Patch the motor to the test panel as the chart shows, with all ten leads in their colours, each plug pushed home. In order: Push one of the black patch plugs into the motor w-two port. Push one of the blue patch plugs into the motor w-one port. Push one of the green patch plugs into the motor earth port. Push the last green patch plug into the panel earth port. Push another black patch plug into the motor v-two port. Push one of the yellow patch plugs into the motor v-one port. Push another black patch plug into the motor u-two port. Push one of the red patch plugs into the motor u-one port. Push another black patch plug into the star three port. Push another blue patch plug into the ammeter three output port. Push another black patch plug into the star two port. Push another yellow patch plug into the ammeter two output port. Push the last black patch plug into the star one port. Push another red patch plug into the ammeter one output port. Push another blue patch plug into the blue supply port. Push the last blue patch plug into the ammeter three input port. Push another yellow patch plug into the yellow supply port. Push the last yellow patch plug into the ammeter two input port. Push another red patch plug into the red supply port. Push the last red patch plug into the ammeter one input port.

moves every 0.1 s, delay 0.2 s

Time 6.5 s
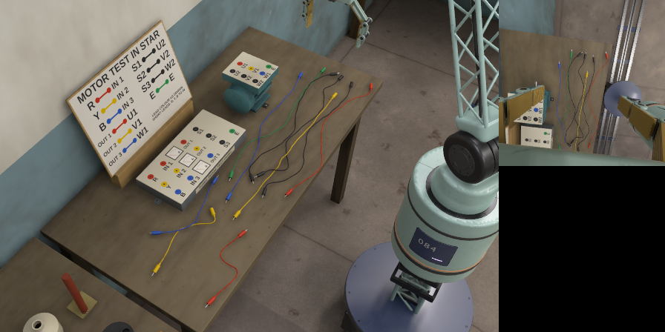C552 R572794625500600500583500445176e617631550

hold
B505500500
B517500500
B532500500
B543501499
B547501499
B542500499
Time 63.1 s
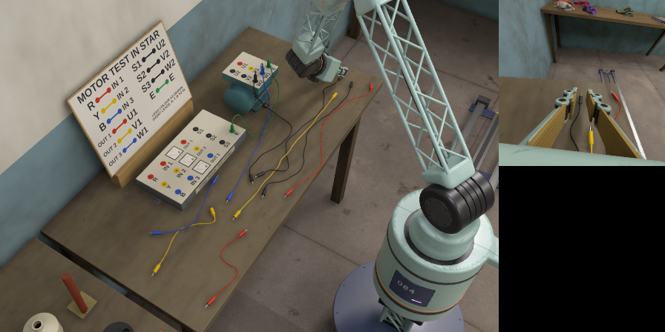C552 R588854650548564560578500437024e572690563

hold
R500500499500500500500
R500500500
hold
hold
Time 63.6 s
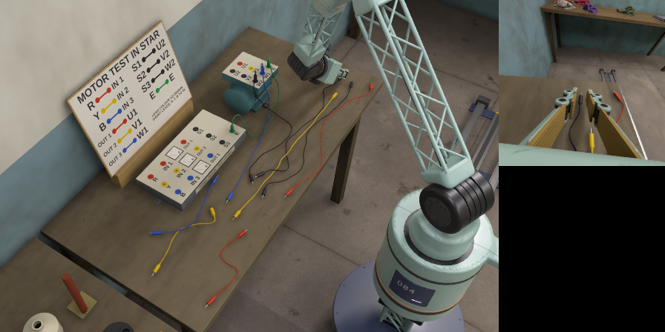C552 R588855650548564560578500438024e572691564

hold
R500507500
R500514500
R500516501
R501512500
R500508500
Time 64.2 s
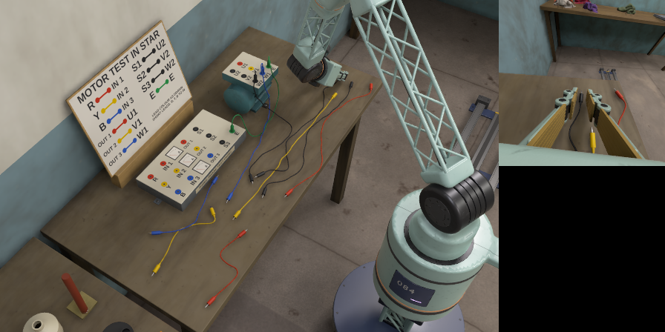C552 R588860650548564560578500438024e570694566

R500505500500499500476
hold
hold
hold
hold
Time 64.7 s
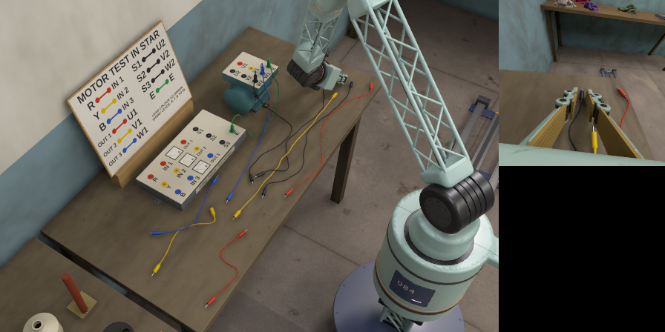C552 R588862650547564560579500438011e569696568

hold
hold
hold
R500499500
R500494499
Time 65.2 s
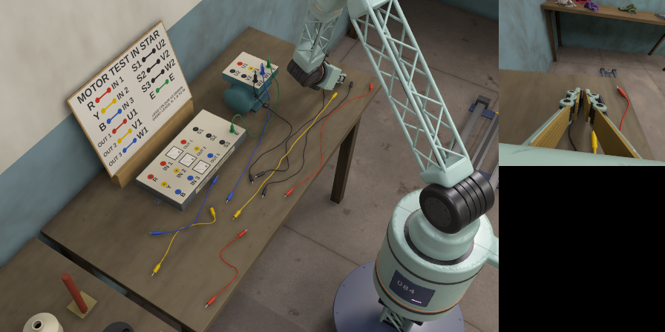C552 R588862650547564560579500438010e570696568

R498485499
R489471496497500502500
R480461492494499504500
R471456487491498507500
R465457486488498509500
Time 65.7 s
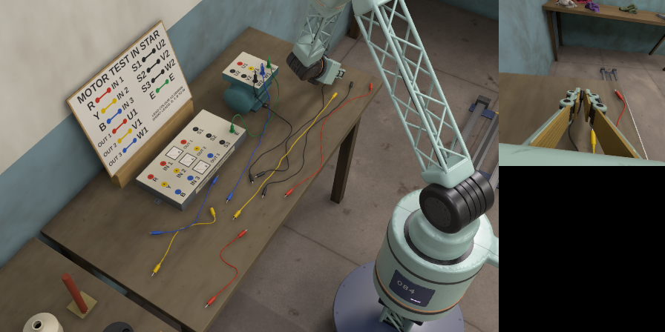C552 R584851648545568558579499439010e573686559

R466461487486497509500
R471468490486497510500
R476472492487497510500
R477473493487496510500
R476473493486496510500
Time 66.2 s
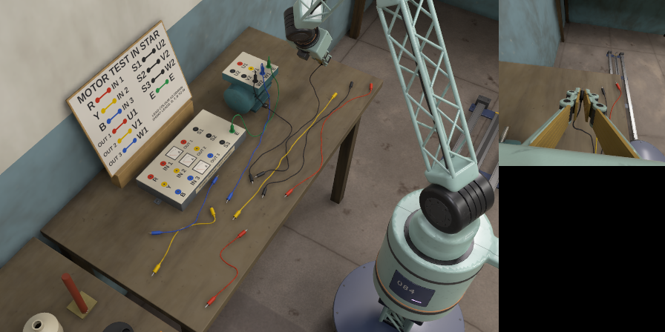C552 R567831641531585543582499443010e585669543

R475473493486497509500
R475473493486497509500
R474473493485496510500
R471469492482496511500
R466467491480495511500
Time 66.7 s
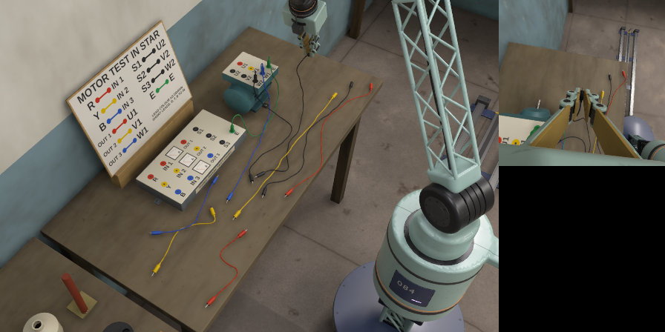C552 R554816637514596522586499449010e593664539

R458469490477495512500
R451472488475494513500
R445481486473494514500
R443491485472494514500
R444501485473495513500
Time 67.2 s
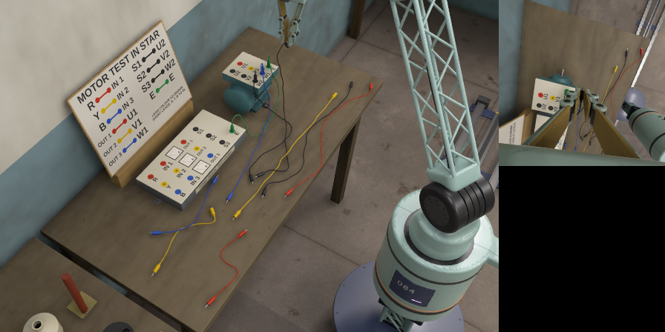C552 R530800631494598483591498459010e590672551

R446505485475495511500
R453516487478496510500
R461530490481497508500
R475536493485499507500
R488536497490500505500
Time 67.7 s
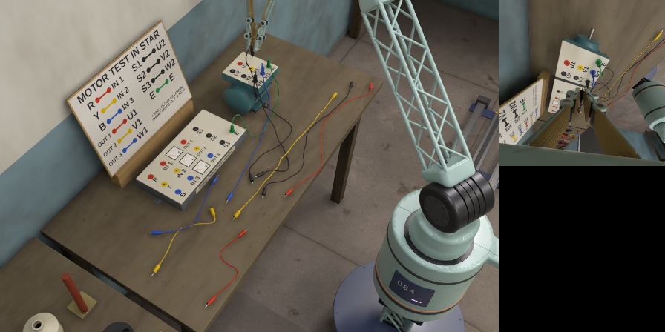C552 R504806624484582446595498469010e575699573

R498527500
R500518501
R501508500
R500504500
hold
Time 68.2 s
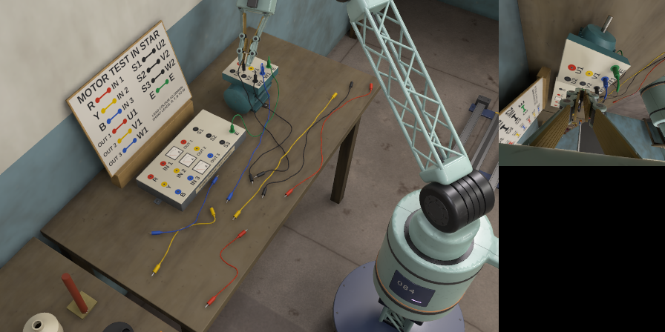C552 R500818623480576439595500469010e572709581

hold
hold
R500504500499500501500
R500508500499500502500
R500509501
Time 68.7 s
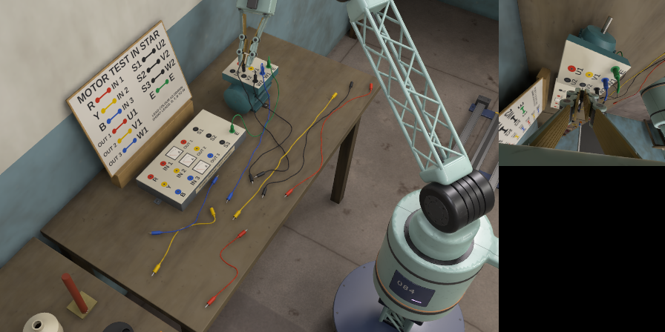C552 R500819623480576439595500469010e572709581

R501508501
R500509500
R500510500
R500512500
R500514500
